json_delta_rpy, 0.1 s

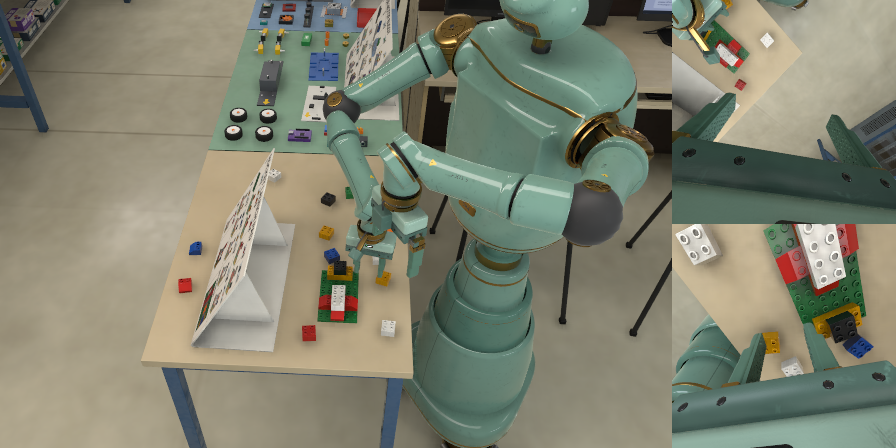R 375 -52 76, 1 -1 -100, 74 -68 1, 47. L 451 149 375, 0 0 -100, 0 100 0, 110. Base. Camera 922 790 1213, -34 -63 -70, -88 47 0

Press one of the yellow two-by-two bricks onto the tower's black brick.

{"right": {"position": {"x": -12.4, "y": -1.7, "z": -7.0}, "rotation": {"roll": -0.2, "pitch": -0.1, "yaw": -1.8}}}
